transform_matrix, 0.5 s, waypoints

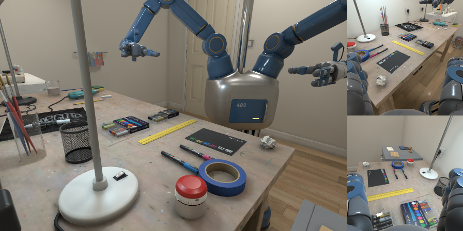R 250 -534 290, 90 42 -10, 43 -90 9, 115, tips 0 -72 116, 15 70 117, -15 70 117. L 449 58 232, -6 -99 -14, -100 5 7, 115, tips 0 72 116, 15 -71 117, -15 -71 117. Camera 1102 -404 304, -94 2 -33, 2 100 2
right matrix: 0.054 0.433 0.900 0.250 0.124 -0.897 0.424 -0.534 0.991 0.089 -0.102 0.290; gripper: 0.115; thumb: 0.000 -0.072 0.116; index: 0.015 0.070 0.117; middle: -0.015 0.070 0.117
left matrix: 0.058 -0.996 -0.063 0.449 -0.145 0.054 -0.988 0.058 0.988 0.067 -0.142 0.232; gripper: 0.115; thumb: 0.000 0.072 0.116; index: 0.015 -0.071 0.117; middle: -0.015 -0.071 0.117

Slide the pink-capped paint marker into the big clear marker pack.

right matrix: 0.100 0.441 0.892 0.269 0.145 -0.893 0.425 -0.521 0.984 0.087 -0.153 0.279; gripper: 0.097; thumb: 0.000 -0.060 0.116; index: 0.015 0.058 0.118; middle: -0.015 0.058 0.118
